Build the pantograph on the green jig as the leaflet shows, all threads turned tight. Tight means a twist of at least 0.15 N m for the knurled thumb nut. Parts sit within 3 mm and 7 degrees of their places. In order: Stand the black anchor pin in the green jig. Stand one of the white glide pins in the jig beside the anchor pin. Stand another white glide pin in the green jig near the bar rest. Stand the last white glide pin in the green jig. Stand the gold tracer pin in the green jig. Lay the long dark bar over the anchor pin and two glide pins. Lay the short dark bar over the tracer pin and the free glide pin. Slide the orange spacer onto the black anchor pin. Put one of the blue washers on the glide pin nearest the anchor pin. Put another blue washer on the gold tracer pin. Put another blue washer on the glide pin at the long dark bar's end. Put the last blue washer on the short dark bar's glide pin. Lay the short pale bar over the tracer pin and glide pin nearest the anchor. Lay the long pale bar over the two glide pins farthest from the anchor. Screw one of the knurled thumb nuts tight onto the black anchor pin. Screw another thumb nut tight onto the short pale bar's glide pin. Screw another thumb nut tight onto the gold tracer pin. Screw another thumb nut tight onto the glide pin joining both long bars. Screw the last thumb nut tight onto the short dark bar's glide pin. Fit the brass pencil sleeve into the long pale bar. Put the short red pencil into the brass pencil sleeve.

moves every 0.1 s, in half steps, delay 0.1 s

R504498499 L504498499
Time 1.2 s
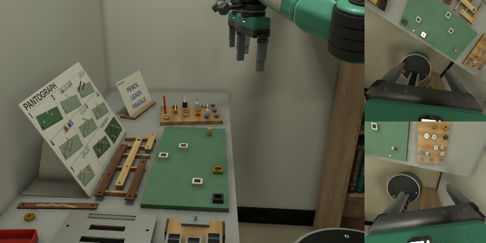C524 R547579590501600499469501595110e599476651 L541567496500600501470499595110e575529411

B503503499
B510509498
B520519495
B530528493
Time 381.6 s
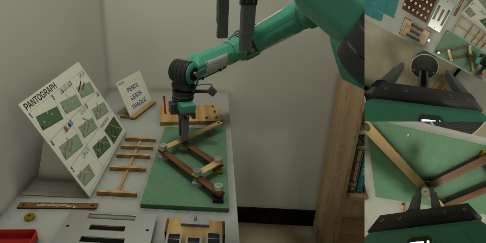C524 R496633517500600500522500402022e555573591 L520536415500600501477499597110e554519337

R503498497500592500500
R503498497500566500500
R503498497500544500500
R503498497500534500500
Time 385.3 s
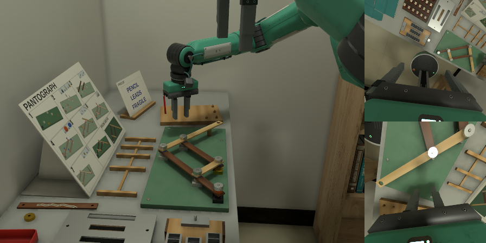C524 R493626544500600500412500453032e567568600 L520536416500600501477499597110e554519337

R490492609502518499500
R491492611501518502500
R491492611501518502500
R490492609500518500500
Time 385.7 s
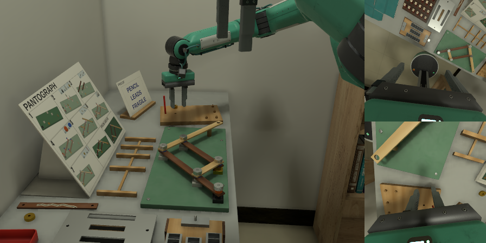C524 R490625570499600500406500467032e574553610 L520536415500600501477499597110e554519337

R490492609500518500500
R490494609503520501500
R490496609503518501500
R492498602500516500500
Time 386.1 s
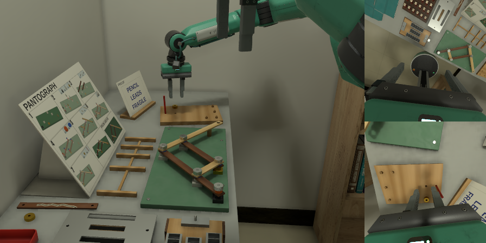C524 R487625594500600500402500480032e576545612 L520536415500600501477499597110e554519337

R494504589500516500500
R495514567503512501500
R500522536503506501500
R503522514
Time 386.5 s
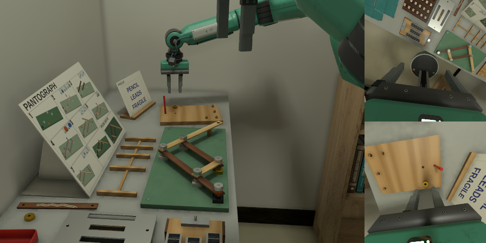C524 R485628608500600500401500489032e575546612 L520536415500600501477499597110e554519337

R503512501
R504504499
hold
R504498499
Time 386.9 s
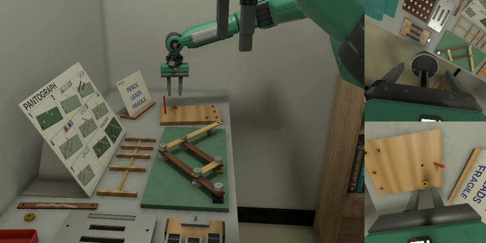C524 R485630608500600500401500489032e575548612 L520536415500600501477499597110e554519337

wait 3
R502504499
R502522499
R502538499
R504544499
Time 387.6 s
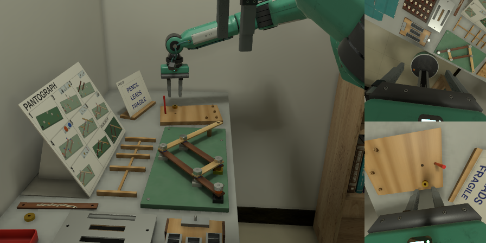C524 R485632608500600501401500489032e575550611 L520536415500600501477499597110e554519337

R504540499
R504530499
R502518499
R502510499
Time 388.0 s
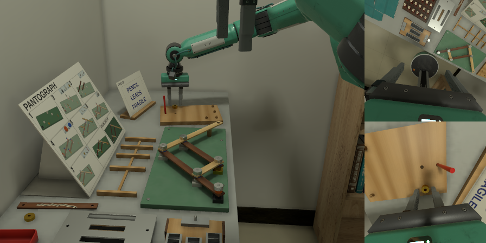C524 R485641608500600500401500489032e574556609 L520536415500600501477499597110e554519337

hold
hold
R504498499
hold
hold
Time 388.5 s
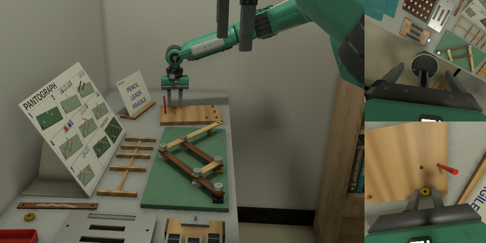C524 R485643608499600501401500489032e574557608 L520536415500600501477499597110e554519337

hold
R502496499500500500467
hold
hold
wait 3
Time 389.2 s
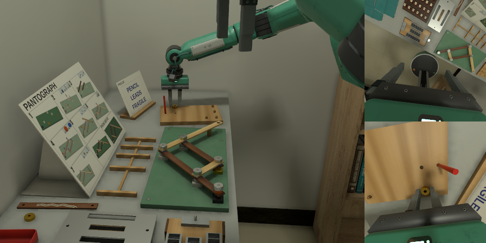C524 R485643608500600500401500489021e574557608 L520536415500600501477499597110e554519337

R503488497
R501468497
R504444494
R513420483
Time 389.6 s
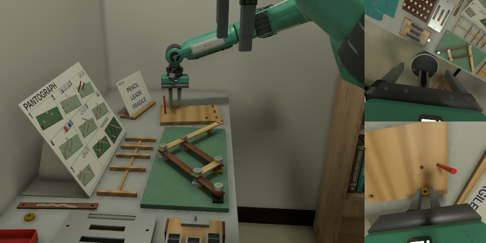C524 R485640608500600501401500488021e574555609 L520536415500600500477499597110e554519337

R526412464
R542428437
R556454417
R565472406
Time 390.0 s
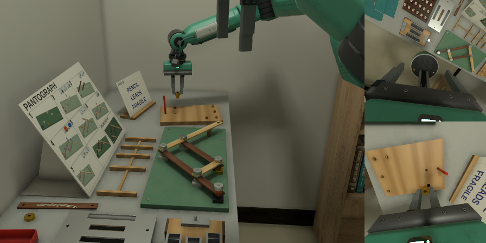C524 R490625602499600501401499489021e577537614 L520536415500600500477499597110e554519337

R567484404
R568488403
R570490407
R570490407
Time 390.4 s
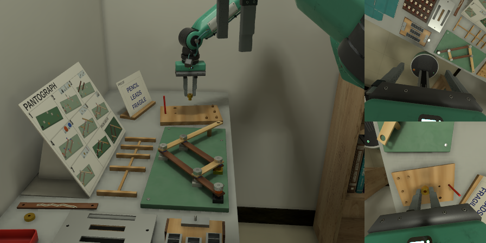C524 R503622582500600501401500489021e574513614 L520536415500600501477499597110e554519337

R569492405
R567494405498498501500
R563500411
R557506424497500499500
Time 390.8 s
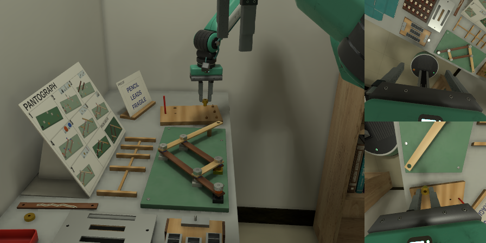C524 R517620563499600501401500489021e573509613 L520536415500600500477499597110e554519337

R543512441
R524520466
R512522485
R506514498
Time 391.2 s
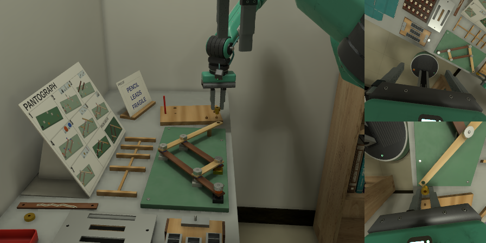C524 R526623551500600500401500488021e575523615 L520536415500600501477499597110e554519337

R503504501
R502500499
hold
hold
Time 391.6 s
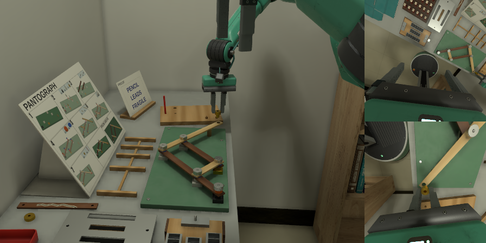C524 R526625551500600500401500489021e576524615 L520536415500600501477499597110e554519337

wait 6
R504498499
R504502499
R506506500
R506508500
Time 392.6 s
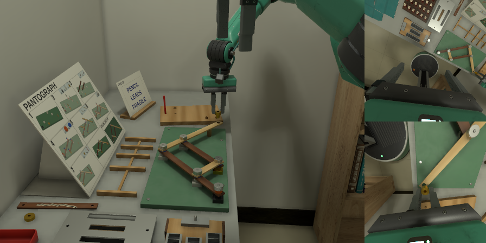C524 R526626551500600500401500489021e576524615 L520536415500600501477499597110e554519337

R506508500
R506508500
R504508501
R504508499
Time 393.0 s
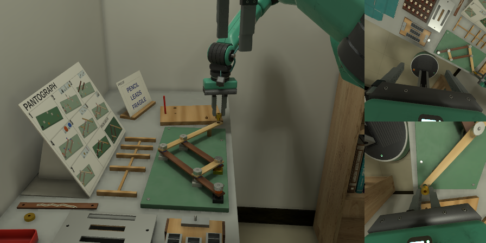C524 R527628551500600500401500489021e577527615 L520536415500600501477499597110e554519337

R504508499
R502508499
R502506499
R502506499
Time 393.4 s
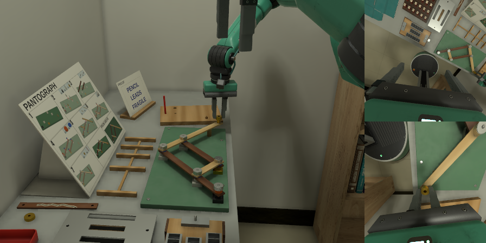C524 R527630551500600500401500489021e578530615 L520536415500600501477499597110e554519337

R503506501
R502496499
hold
hold
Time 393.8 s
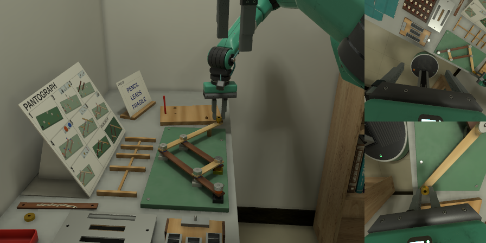C524 R527630551500600500401500489021e578530615 L520536415500600501477499597110e554519337

R504498499
hold
hold
R501498497
R499500498
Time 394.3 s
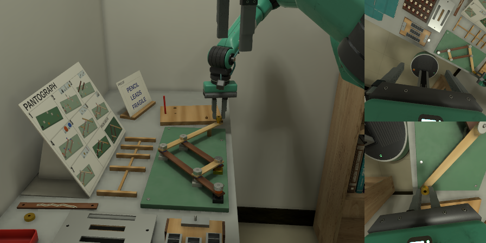C524 R527631551500600500401500488021e578530615 L520536415500600501477499597110e554519337

R501500496
R503500495
R505500496
R508500497
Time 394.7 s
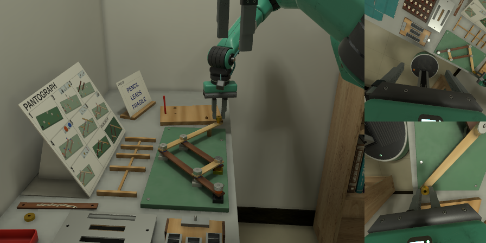C524 R527630551500600501401500489021e578531615 L520536416500600500477499597110e554519337

R508498499
R507498502
R505500503
R501500504
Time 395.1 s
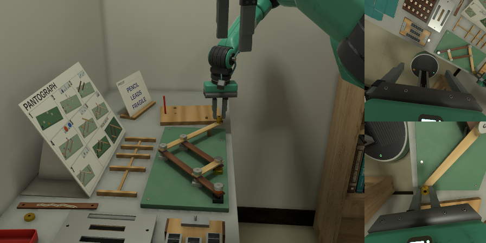C524 R527630551500600500401500488021e577529615 L520536415500600501477499597110e554519337

R499500503
R496500501
R497500497
R498498494
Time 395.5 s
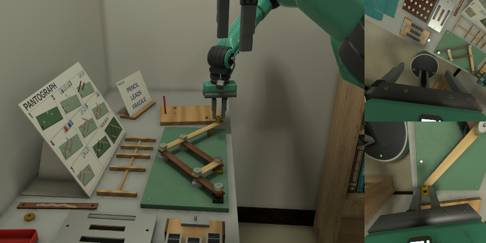C524 R527631551501600500401501488021e577530615 L520536415500600501477499597110e554519337

R502498493
R504498492
R506498494
R509498497
